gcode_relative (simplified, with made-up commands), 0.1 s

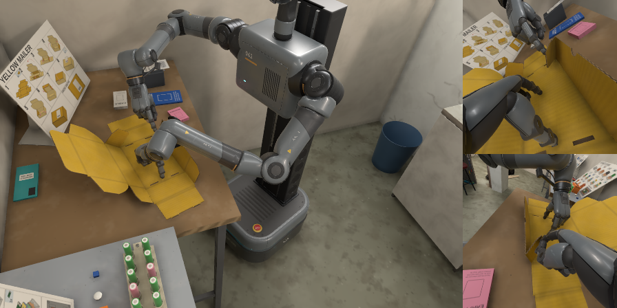R 429 -259 871, -26 4 -97, 59 80 -12, 0, tips 35 78 95, 30 112 120, 6 40 65, -13 37 60. L 543 -91 817, 0 -2 -100, -2 100 -2, 60, tips 18 6 123, 28 -96 126, 6 -44 73, -13 -41 65. Base. Camera 909 672 1743, -49 -49 -72, -75 66 5

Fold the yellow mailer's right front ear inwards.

T1 G91 G1 X-3.8 Y4.4 Z-0.3 A-0.2 B0.3 C-0.1 S0.0
T2 G91 G1 X0.0 Y0.0 Z0.0 A0.0 B0.0 C0.0 S44.6
T2 M100 (thumb) 0.0 -1.5 0.5
T2 M100 (index) 0.0 2.0 0.0
T2 M100 (middle) 0.0 0.0 -2.2
T2 M100 (ring) 0.0 0.0 -1.4
